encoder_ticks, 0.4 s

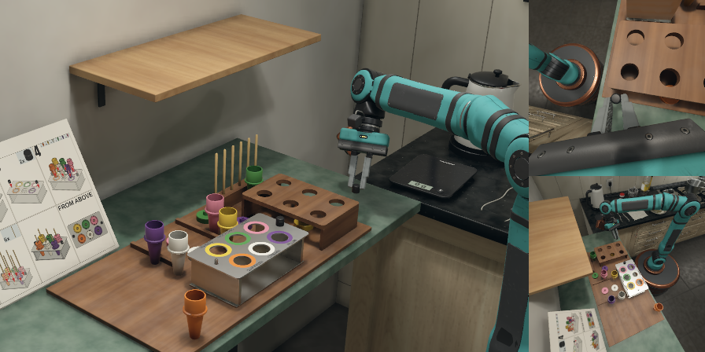R joints 8 -3 102 20 102 44, 558 10 995, -31 38 -87, 78 62 0, 16. Camera -777 1282 1885, 72 -54 -43, -58 -81 4
2135,2019,3207,2280,3207,2550,16

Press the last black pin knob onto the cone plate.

1988,1999,3196,2320,3198,2669,8
